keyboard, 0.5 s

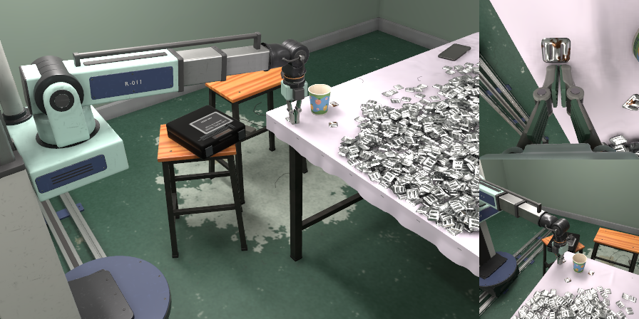R 123 846 1447, 0 100 0, 96 0 28, 2. Base. Camera 1542, -4 57 82, 100 6 0

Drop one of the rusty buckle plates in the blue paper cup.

> a19 w52 q10 z4
